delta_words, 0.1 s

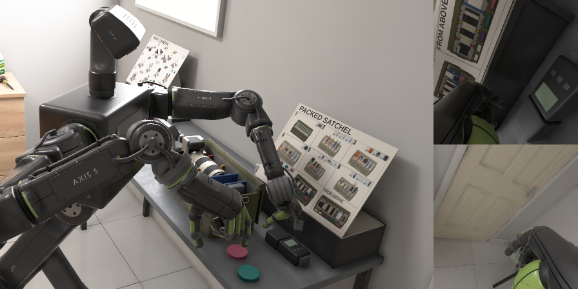R 63 450 662, 17 98 -1, 98 -17 -5, 41, tips 15 8 124, 15 85 126, 6 44 74, -10 41 66, -22 39 59. L 280 730 1206, -28 87 42, -84 -1 -54, 50, tips 15 -2 125, 15 -91 126, 6 -44 74, -10 -40 66, -21 -39 60. Base. Camera 814, 5 38 92, 99 -12 0

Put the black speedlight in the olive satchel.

R right 0 open 1t500500500i500500500m500500500r500500500l500500500 L right 3 down 14 away 8 close 1t500499500i501500500m500500501r500500501l500501499 B500500500
